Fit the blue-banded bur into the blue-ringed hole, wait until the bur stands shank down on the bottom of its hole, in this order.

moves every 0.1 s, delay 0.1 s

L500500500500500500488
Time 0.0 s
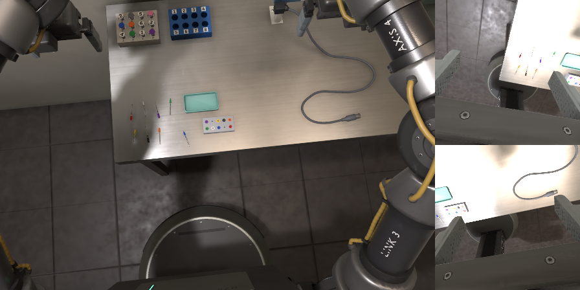C580 R555656330500600500599500511110e568595268 L429667324500600500599500511110e417603262

L504502498
L510505495499500500475e498497497
L521513489496499499500e504496498
L534521482491497499478e514499501
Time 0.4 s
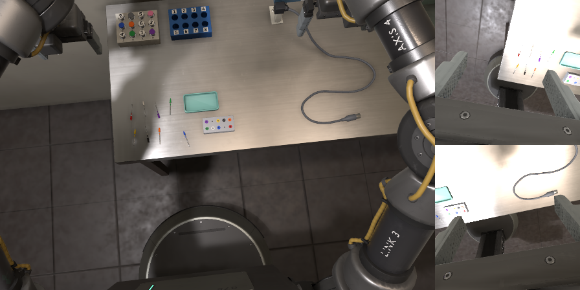C580 R555656330500600500599500511110e568595268 L433669322500600498599500511085e417602261

L545529478487495498500e522507508
R501500500 L549533476484494498488e526517515
L548535477484493497500e523521517
L547537477483493496487e520524518
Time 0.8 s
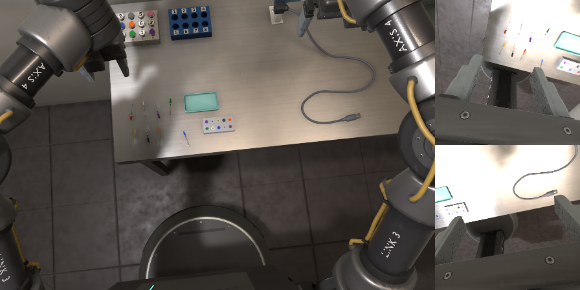C580 R556656330500600500599500511110e568595268 L451682313504598479598501519060e426607266

L546539476483494495500e518529520
L544540477483494495488
L543543479482493495500
L540544482482493494500
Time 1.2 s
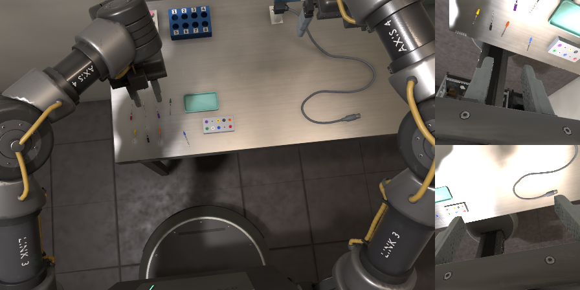C580 R556656330500600500599500511110e568595268 L469697304512590457596500528035e434621274

L535543484484493494500
L527540487487494495500
L518531490492496497500
L511522494496498498500
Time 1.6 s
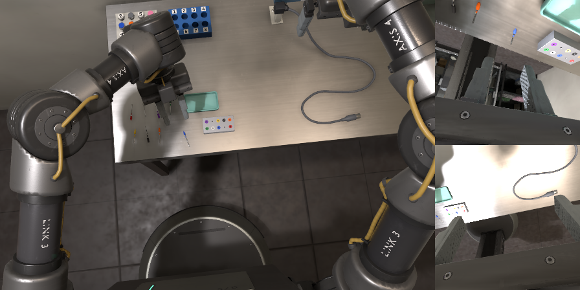C580 R556656331500600500599500511110e568595268 L480713298521579443594500535035e438637280

L506512497
hold
hold
L499500500500500500481
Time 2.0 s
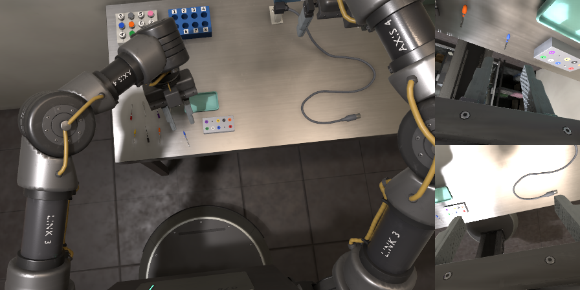C580 R556656330500600500599500511110e568595268 L482716298522579442593500536035e438640281

L500503497
L501507494
L502512492
L502516492501499500500
L501516495
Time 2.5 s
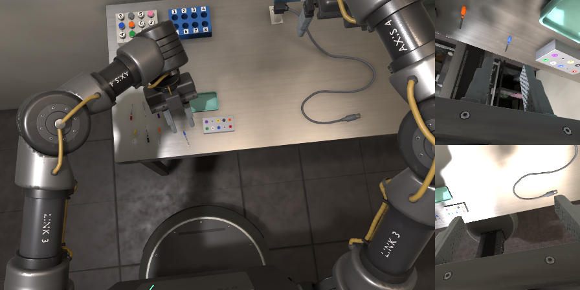C580 R556656330500600500599500511110e568595268 L482720295522579442593500536020e434644282

L500514497
L500510499
L501507499
hold
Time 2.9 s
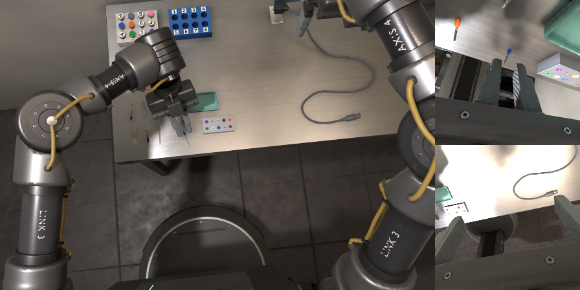C580 R556656330500600500599500511110e568595268 L483725294522579443593500536016e432648283

L500501500
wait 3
L500500500
L500501500
L500503500
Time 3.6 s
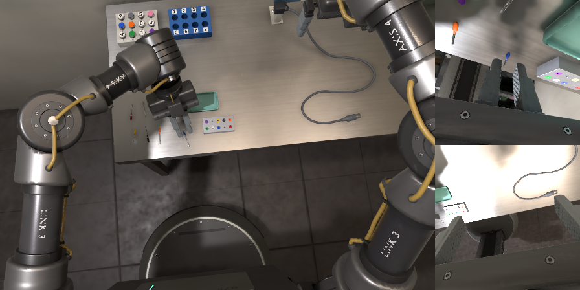C580 R556656330500600500599500511110e568595268 L483725294522579443593500536016e432648283

L500503500
L500503500
L500503500
L500504499
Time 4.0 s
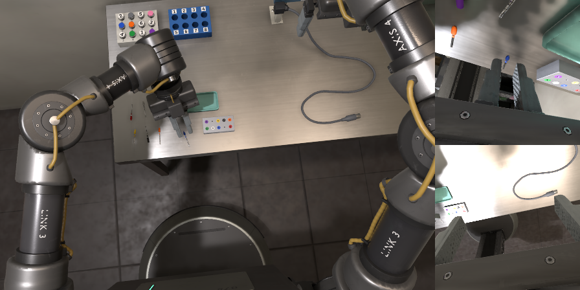C580 R556656330500600500599500511110e568595268 L483727294522579443593500536016e432649283

L500503499
L500503500
L500503500
L500503500
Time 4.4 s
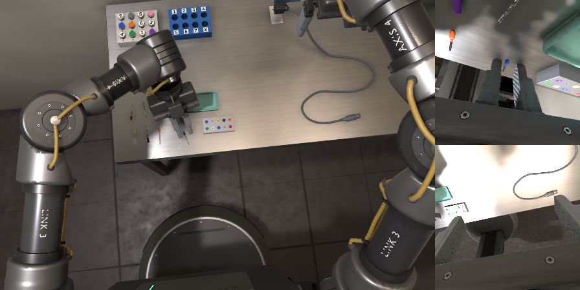C580 R556656330500600500599500511110e568595268 L483728294522579443593500536016e432650283

L500503500
L499503500
L500500500
hold
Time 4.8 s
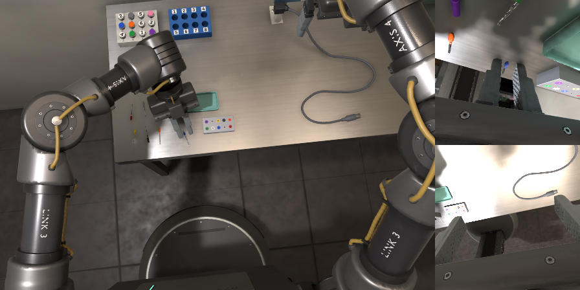C580 R556656330500600500599500511110e568595268 L483728294522579443593500536016e433650283

hold
hold
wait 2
L499500500500500500484
hold
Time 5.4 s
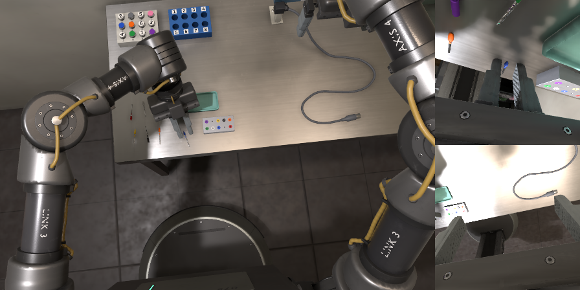C580 R556656330500600500599500511110e568595268 L483728294522579443593500536016e432650283

hold
hold
hold
hold
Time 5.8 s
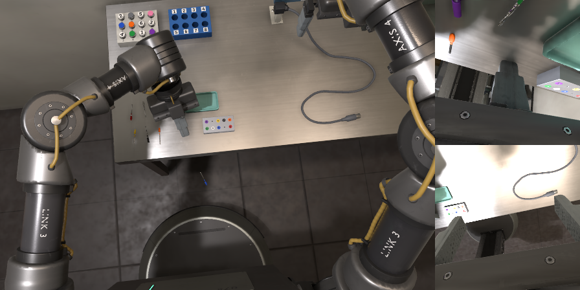C580 R556656330500600500599500511110e568595268 L482728294522579443593500536000e432650283

hold
hold
hold
hold
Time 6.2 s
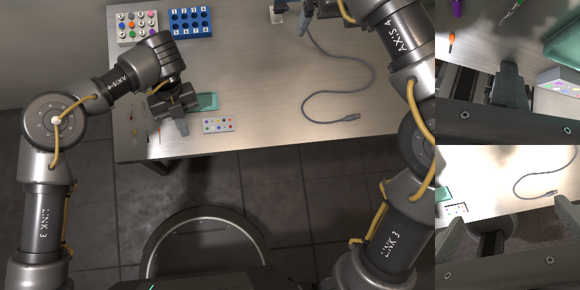C580 R556656330500600500599500511110e568595268 L482728294522579443593500536000e432650283

hold
hold
hold
hold
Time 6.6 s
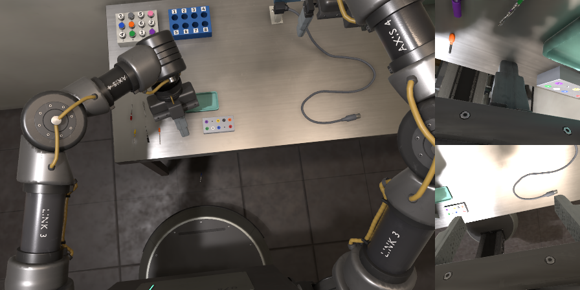C580 R556656330500600500599500511110e568595268 L482728294522579443593500536000e432650283

hold
R500506496499497500491 L498496500500501500500
R501515490497494499481e510498496 L495491499500503500500
R503529478493490499500e518497493 L489483498500505500500
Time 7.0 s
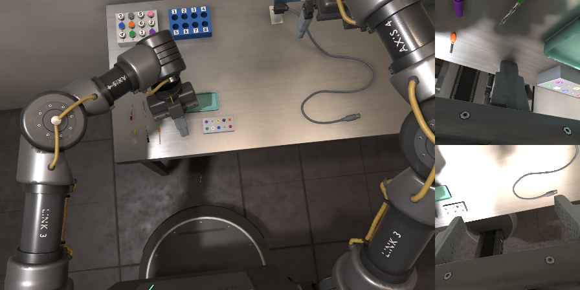C580 R556659329501600498599500515099e570595268 L482727294521579443594500535000e433649283

R507540467490488498483e525500494 L484477497500506500500
R511546458488490498500e534506497 L478473497501506500500e490469494
R515545454489494498491e537511499 L474474497502506501500e486467492
R519542452489499497500e539514498 L471477497503505501500
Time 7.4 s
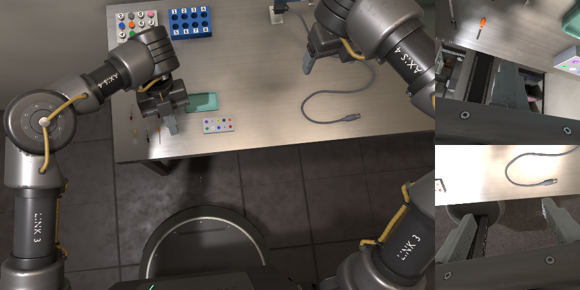C580 R559675314504599485596500527073e582596266 L474718293517580442596500527000e429638281

R521541451490502497490e540516498 L469480496503505501514
R522539452491504498500e540518498 L468483496503504501500
R523540453491505498491e541521497 L467486496504503501526
R524541453492506499500e540524496 L466488496505502501500
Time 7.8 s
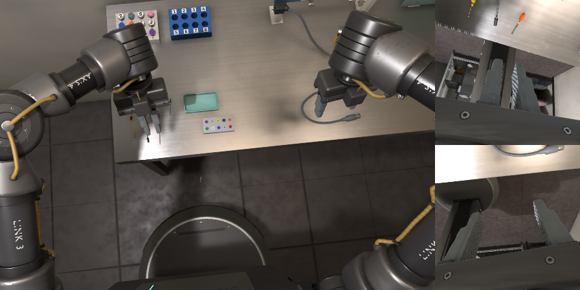C580 R568692295507596472597500523054e598604265 L461711292513583446598500522027e419630278

R524541455493506499491 L465490496505502502514
R523542456494505499500 L464493496505501502500
R524545458495505499490e541539497 L464495496506500502514
R523547460496504499500e539542497 L464497496507500501500
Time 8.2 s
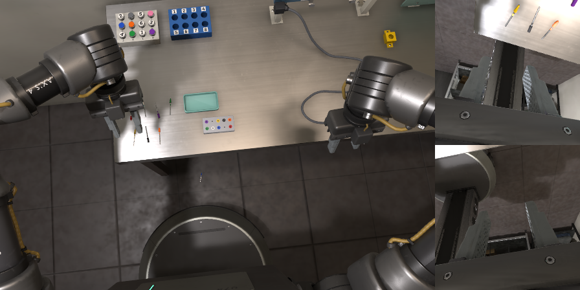C580 R577709278506593464599500516035e613615263 L448708291510587452598500521055e406625273

R522548463497504500500e534544496 L464498497507500501514
R520550466e530547496 L464500496507500502500
R519553468 L463501496507499502514
R516556471501499500500e525550496 L464502496508499502500
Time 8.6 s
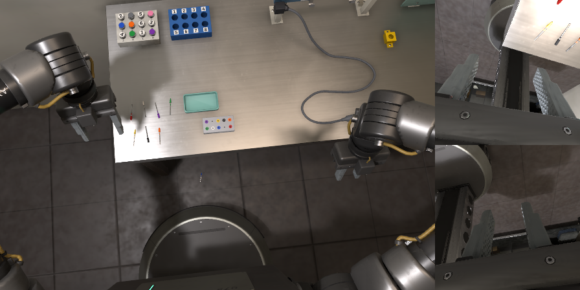C580 R585729264505592461599500512035e626633262 L433707289509592461598500521082e392623267

R514558475503498500500e521551496 L464503496508500502514
R510560479506497500500e519552495 L464504496509500502500
R507562483508496501500e515553494 L464505496509500503514
R501563489511494502500e512554494 L464505496510500503500
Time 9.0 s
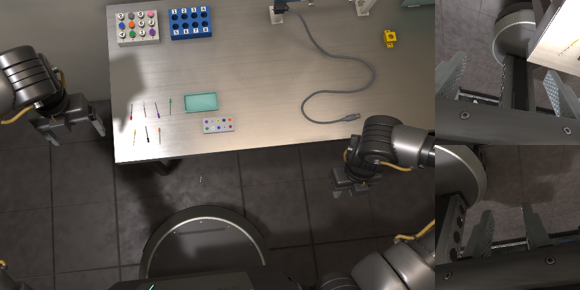C580 R590752256506594467599500516035e633654260 L419709288507596472598500522110e379622259

R495564495515493503500e508556491 L464505496510501503500e482500485
R485563502520493504500e505556490 L466506495510501502500e472499475
R477558509523494506500 L469505496510501502500
R472547514524496507500 L474504496509501501500
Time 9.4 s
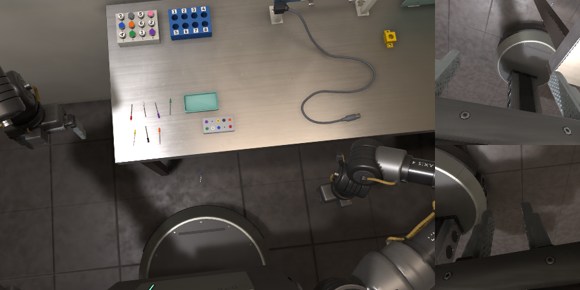C580 R585777255503599490597500525035e635675258 L406711286503599485598500520110e368622250

R471532516522498506500 L479503497507501502500
R477518513517500505500 L486503498
R484509510512500503500 L492502499503501501500
R492503506
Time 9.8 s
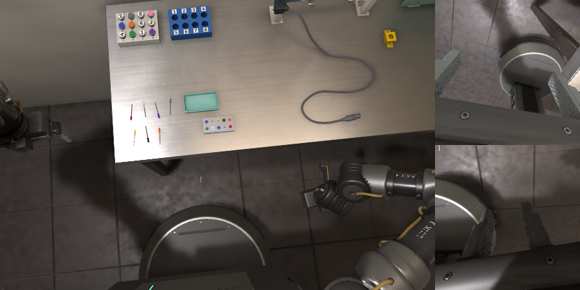C580 R577786260497599513596499526035e634685256 L400712285502600492598500519110e363623245

R495500503503500502500 L499499500
hold
hold
R500500501500500500500 L500500500
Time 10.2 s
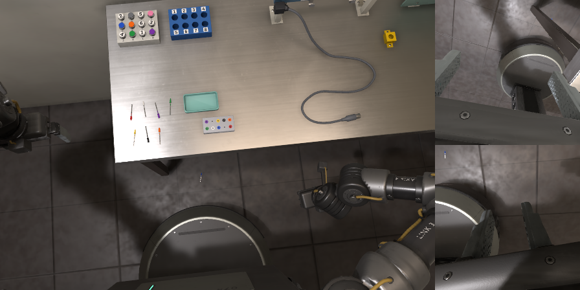C580 R575786261496599515596500526035e634685255 L400712285501600493598500519110e362623245

hold
R500500500
R500501500 L500501500
R500503500e499502501 L500503500e501502500
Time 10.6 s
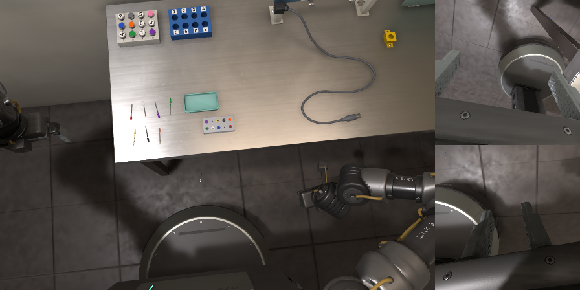C580 R575787261496599515597500526035e634685255 L400712285501600493598500519110e362623245

R500506500e499506502 L500506500e501506500
R500510500e500510501 L500510500e500510499
R500514500e500514500 L500514500e500514500
R500517500e500517500 L500517499e500517500
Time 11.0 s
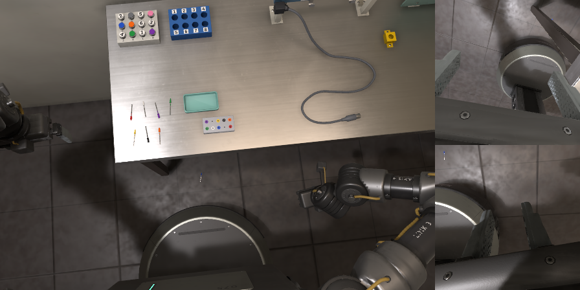C580 R575790261496599515597500526035e634689255 L400716286501600493598500519110e362626245

R500520499e500521500 L500520499e500521500
R500523500e500524500 L500523500e500524500
R500527500e500526500 L500527500e500526501
R500529500e499527499 L500529500e499527502
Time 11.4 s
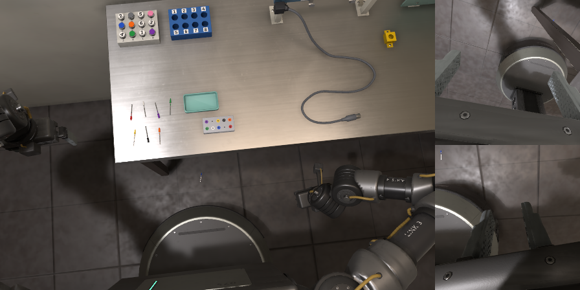C580 R575800261496599515597500526035e634698255 L400725285501600493598500519110e362636245

R500526500e500525499 L500526500e499525501
R500525500e500524500 L500525500e500524501
R500522500e500523500 L500523500e500523500
R500522500e500523500 L500523500e500523500
